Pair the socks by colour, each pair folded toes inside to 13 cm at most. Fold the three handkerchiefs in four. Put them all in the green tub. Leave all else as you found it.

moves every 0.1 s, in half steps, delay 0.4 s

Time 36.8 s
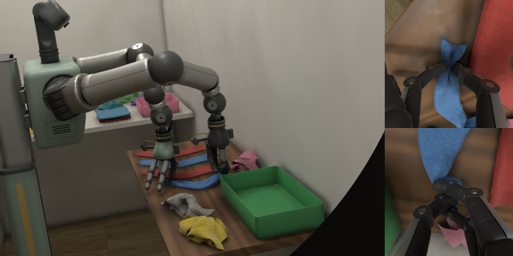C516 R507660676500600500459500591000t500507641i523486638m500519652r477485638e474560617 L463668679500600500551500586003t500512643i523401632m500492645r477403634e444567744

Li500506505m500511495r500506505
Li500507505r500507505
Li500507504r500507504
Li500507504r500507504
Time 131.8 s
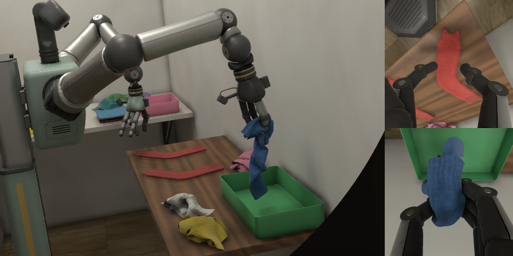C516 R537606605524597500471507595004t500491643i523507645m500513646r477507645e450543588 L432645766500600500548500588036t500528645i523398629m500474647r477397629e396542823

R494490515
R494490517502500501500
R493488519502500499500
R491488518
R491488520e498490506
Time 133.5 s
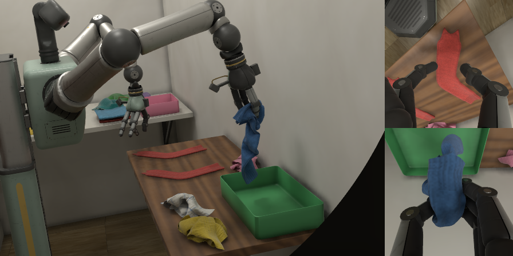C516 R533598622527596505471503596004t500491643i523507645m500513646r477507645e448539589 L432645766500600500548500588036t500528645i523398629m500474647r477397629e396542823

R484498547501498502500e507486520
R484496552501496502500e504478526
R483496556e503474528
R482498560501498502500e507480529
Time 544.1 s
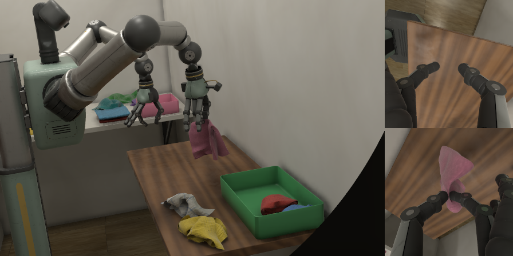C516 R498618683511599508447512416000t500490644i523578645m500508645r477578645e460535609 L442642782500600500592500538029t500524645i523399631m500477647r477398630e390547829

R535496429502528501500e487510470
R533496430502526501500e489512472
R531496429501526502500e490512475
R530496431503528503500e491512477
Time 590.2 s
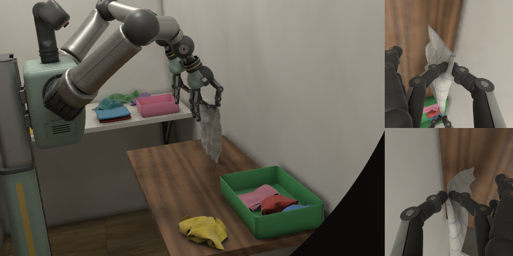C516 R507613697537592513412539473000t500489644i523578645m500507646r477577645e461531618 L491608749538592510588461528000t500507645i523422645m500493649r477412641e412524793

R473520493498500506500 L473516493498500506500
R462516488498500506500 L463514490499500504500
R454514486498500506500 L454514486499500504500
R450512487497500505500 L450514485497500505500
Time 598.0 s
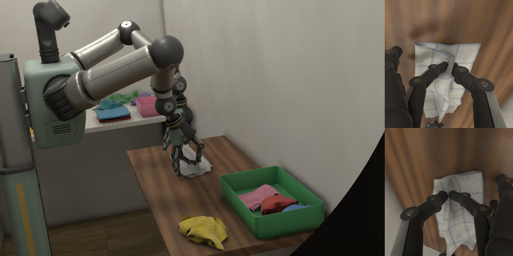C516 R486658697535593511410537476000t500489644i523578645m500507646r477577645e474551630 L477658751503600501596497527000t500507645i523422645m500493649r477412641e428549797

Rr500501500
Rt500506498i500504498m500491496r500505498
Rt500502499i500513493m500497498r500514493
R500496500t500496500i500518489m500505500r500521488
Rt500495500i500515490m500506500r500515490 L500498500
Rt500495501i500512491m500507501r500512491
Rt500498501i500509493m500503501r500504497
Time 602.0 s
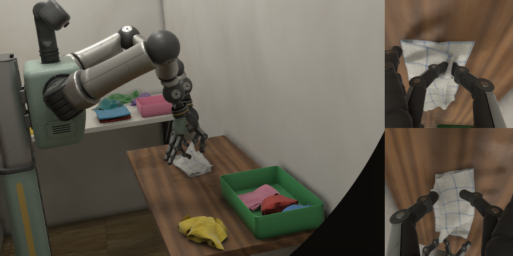C516 R486650697523597507408524468034t500474645i523603629m500525647r477602629e472546627 L481659751505599484596499527000t500508645i523422645m500493649r477412641e423554806

L485484488483500494500
L486486490486500496500
L491490494492500498500
L497496497
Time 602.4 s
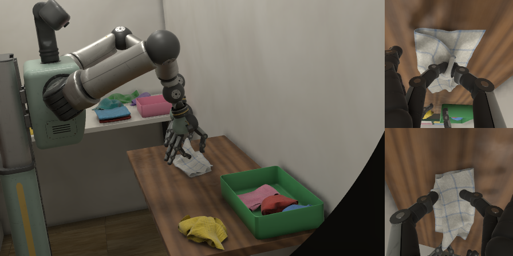C516 R486650697523597507408524468034t500474645i523603629m500525647r477602629e472546627 L478654749510594467596499526000t500508645i523422645m500493649r477412641e415557817

hold
hold
hold
hold
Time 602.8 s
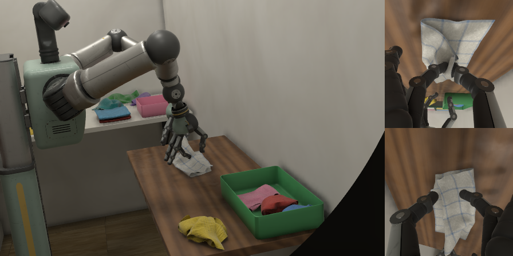C516 R486650697523597507408524468034t500474645i523603629m500525647r477602629e472546627 L475652747513591460596498527000t500508645i523422645m500493649r477412641e411558820

hold
L498500499
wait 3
R502496494504498501500 L497486495502498499500
R505494489507498504500 L498474493505498495500
R506490483511500507500 L501464490508498492500
R506488483513500507500 L501460490510496492500
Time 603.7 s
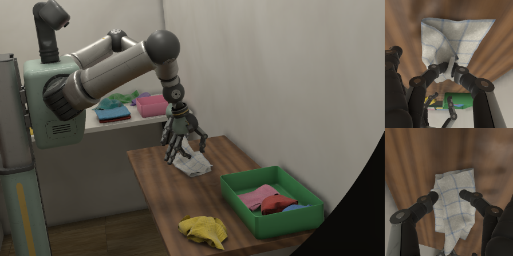C516 R486650697523597507408524468034t500474645i523603629m500525647r477602629e472546627 L475652747513591460596498527000t500508645i523422645m500493649r477412641e412558820

R509488482514498508500 L501456488513496491500
R511488480516498508500 L501452490513496491500e501458480
R512488478518498511500 L503446490513494489500
R512488478518498511500m500499500 L503442490516494488500
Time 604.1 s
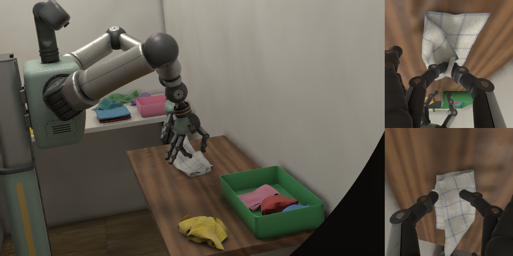C516 R487649695518597514407522469034t500474645i523603629m500525647r477602629e470548618 L476646745518592465596492529000t500508645i523422645m500493649r477412641e411554819

R513488481520498511500e477520444 L503440488516494488500
R512486485520498511500 L503438490516494488500
R511486490520498511500 L504438493516494488500
R510488494522498512500t500501500 L505436495514496487500
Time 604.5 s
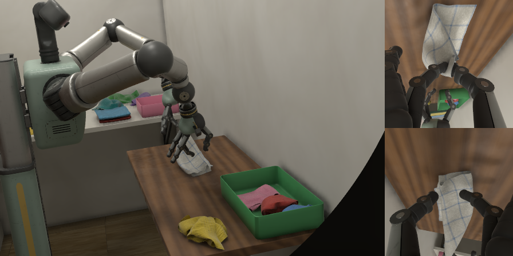C516 R490646691511596526406519470033t500474645i523603629m500525647r477602629e466553603 L477635743527593475593481531000t500507645i523422645m500493649r477412641e410544815

R511488497522498512500 L507434498513496489500e489454470
R510488501522498512500 L511434499511496488500e488454468
R512488503522498512500 L513432499511498488500
R512488503521498514500 L512434501511498488500
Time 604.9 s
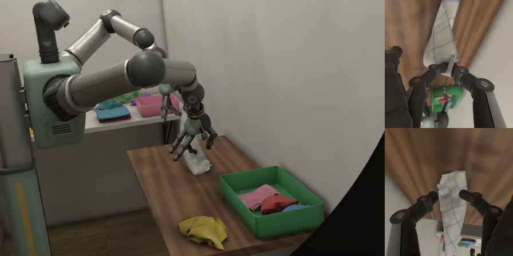C516 R493643688501590543405514471032t500474645i523603629m500524647r477602629e461558593 L479620742538592488589468532000t500507645i523422645m500493649r477412641e409535809

R510490503521498514500 L512438501511496488500
R510492503522498512500 L512442501511496488500
R512492501522498512500 L508446500511498490500
R512490503520498511500 L508446502509498490500
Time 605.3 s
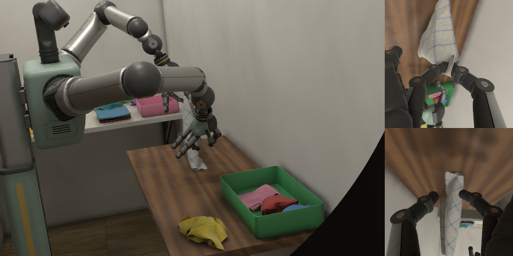C516 R495641689493583555405510472032t500474645i523603629m500524647r477602629e459563588 L482607742544589496586459530000t500507645i523422645m500493649r477412641e406525803

R512492503520498511500 L508452502507498489500
R511492505518498511500 L506456502504498491500
R509494504516498508500 L506458502504498493500e488482484
R509494504516498508500t500501500m500499500 L503464503506500493500e488482484
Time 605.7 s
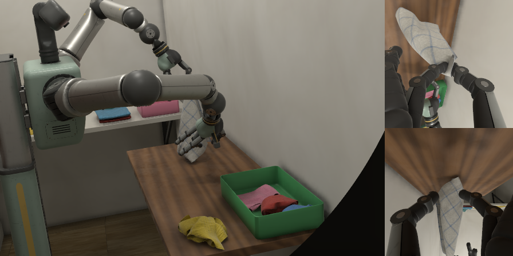C516 R498639690484572567404506472032t500474645i523603629m500524647r477602629e458567586 L485595742551586503582450529000t500507645i523422645m500493649r477412641e403519797

R510494503516498508500 L501468502506500493500
R507496504513500507500 L502472501503498495500
R505498503511500507500 L502476501502498494500
R503496503509498504500 L501480502502500494500
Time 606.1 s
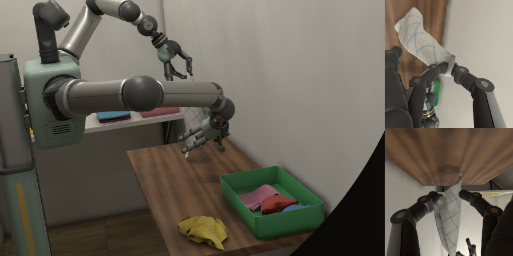C516 R501638691478562576404502471032t500475645i523603629m500524647r477602629e458571586 L487586742556582507578444527000t500507645i523422645m500493649r477412641e400516794

hold
R499496502502500501500
hold
hold
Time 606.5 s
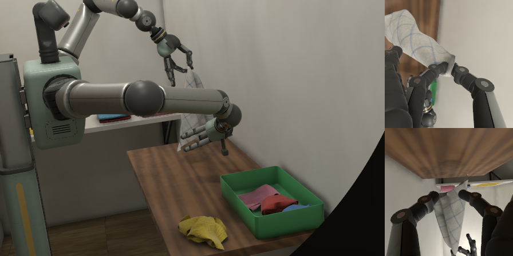C516 R502637691474554580405500470030t500475645i523603629m500523647r477602629e459574586 L488581742559580509576441527000t500507645i523422645m500493649r477412641e399514793

hold
hold
L495498503
R495498503
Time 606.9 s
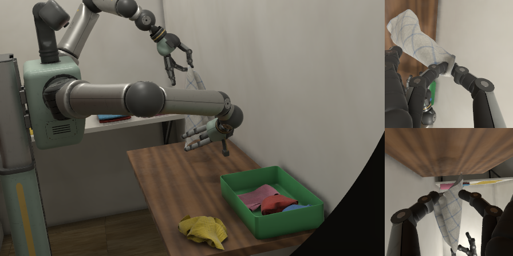C516 R503637691474553581405500470030t500475645i523603629m500523647r477602629e459574586 L488581742560580509576440527000t500507645i523422645m500493649r477412641e399514793

hold
hold
hold
L498498501
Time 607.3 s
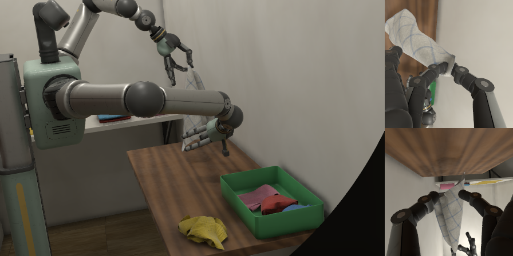C516 R503637691474553581405500470030t500475645i523603629m500523647r477602629e459574586 L488581742560580509576440527000t500507645i523422645m500493649r477412641e399514793

hold
hold
hold
hold
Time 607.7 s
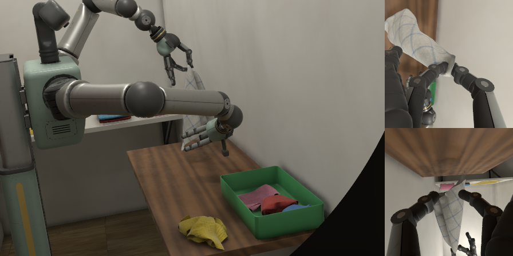C516 R503637691474553581405500470030t500475645i523603629m500523647r477602629e459574586 L488581742560580509576440527000t500507645i523422645m500493649r477412641e399514793

hold
hold
hold
hold
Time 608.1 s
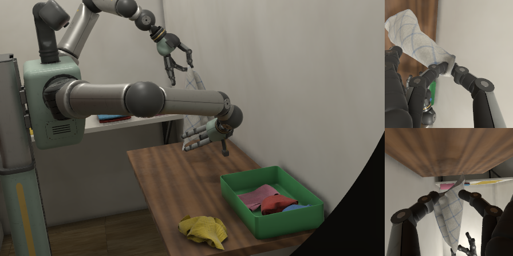C516 R502637691474553581405500470030t500475645i523603629m500523647r477602629e459574586 L488581742560580509576440527000t500507645i523422645m500493649r477412641e399514793

hold
hold
hold
hold
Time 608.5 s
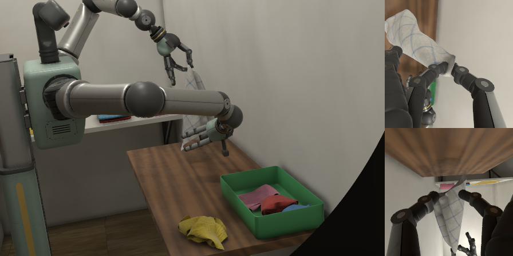C516 R503637691474553581405500470030t500475645i523603629m500523647r477602629e459574586 L488581742560580509576440527000t500507645i523422645m500493649r477412641e399514793

hold
hold
hold
hold
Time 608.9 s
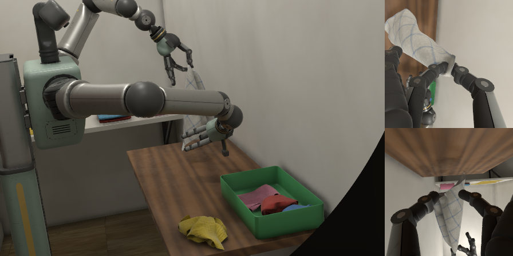C516 R502637691474553581405500470030t500475645i523603629m500523647r477602629e459574586 L488581742560580509576440527000t500507645i523422645m500493649r477412641e399514793

L497498503506502502500
L499498504512504501500
L501498502516506502500
L501498502518508501500
L501498504518510501500
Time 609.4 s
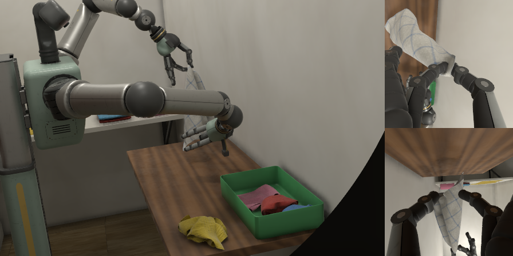C516 R502637691474553581405500470030t500475645i523603629m500523647r477602629e459574586 L488581742560580509576440526000t500507645i523422645m500493649r477412641e399513792

L501500504520510501500
L500500506524510502500
L501500504526512503500
L501498502526514503500
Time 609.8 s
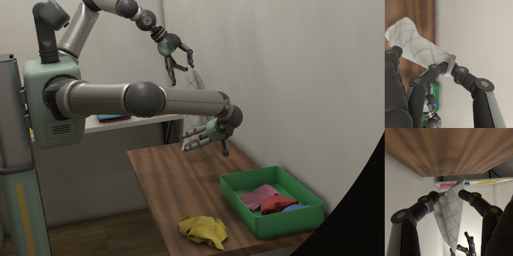C516 R503637691474553581405500470030t500475645i523603629m500523647r477602629e459574586 L489581743559579516578439515000t500507645i523422645m500493649r477412641e400512788

L503498505528514503500e504488460
L502500507531512502500
L502500507531514502500e497484450
L503500505531514502500e489482446
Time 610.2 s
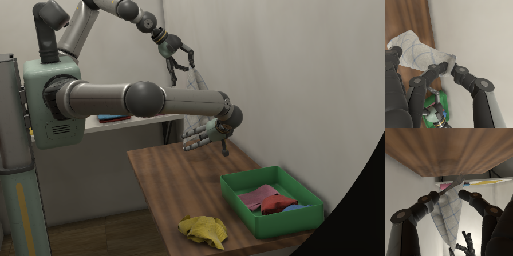C516 R503637691474553581405500470030t500475645i523603629m500523647r477602629e459574586 L490581744560576526579439494000t500507645i523422645m500493649r477412641e401510781

L502498507532514504500
L502500507532514504500
L502500507531516502500
L502500507531516502500
